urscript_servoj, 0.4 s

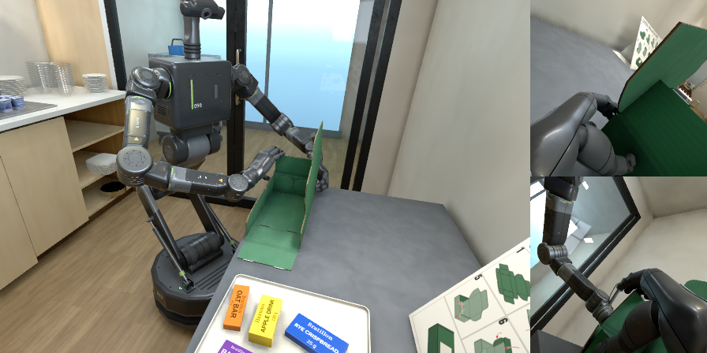R joints 50 34 -78 88 -5 46 54, 391 55 114, -1 89 -45, -11 45 89, 89, tips 17 -4 125, 21 98 125, 4 100 125, -12 100 121, -28 100 105. L joints 24 42 -36 89 112 -28 11, 509 129 59, -1 -95 -31, -100 0 5, 60, tips 15 -13 124, 24 -89 125, 7 -87 125, -10 -41 61, -21 -40 56. Torso joints 298. Base. Camera 1021 -748 557, -57 69 -43, 75 66 5
servoj([0.8807, 0.5978, -1.3672, 1.5324, -0.0897, 0.8098, 0.9496]) # right
rq_move(20) # right
set_thumb([0.017, -0.004, 0.125]) # right
set_index([0.021, 0.098, 0.125]) # right
set_middle([0.004, 0.100, 0.125]) # right
set_ring([-0.012, 0.100, 0.121]) # right
set_little([-0.028, 0.100, 0.105]) # right
servoj([0.4158, 0.7334, -0.6369, 1.5480, 1.9555, -0.4970, 0.1838]) # left
rq_move(95) # left
set_thumb([0.015, -0.013, 0.124]) # left
set_index([0.024, -0.089, 0.125]) # left
set_middle([0.007, -0.087, 0.125]) # left
set_ring([-0.010, -0.041, 0.061]) # left
set_little([-0.021, -0.040, 0.056]) # left
set_torso([0.298])
set_base([0.000, 0.000, 0.0000])

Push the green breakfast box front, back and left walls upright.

servoj([0.7011, 0.6138, -1.2320, 1.5996, -0.0141, 0.7223, 0.7743]) # right
rq_move(156) # right
set_thumb([0.017, 0.033, 0.124]) # right
set_index([0.021, 0.078, 0.127]) # right
set_middle([0.004, 0.089, 0.125]) # right
set_ring([-0.012, 0.095, 0.121]) # right
set_little([-0.027, 0.096, 0.107]) # right
servoj([0.4159, 0.7337, -0.6376, 1.5484, 1.9548, -0.4962, 0.1858]) # left
rq_move(100) # left
set_thumb([0.015, -0.013, 0.125]) # left
set_index([0.024, -0.086, 0.125]) # left
set_middle([0.006, -0.086, 0.125]) # left
set_ring([-0.010, -0.041, 0.062]) # left
set_base([0.000, 0.000, -0.0003])
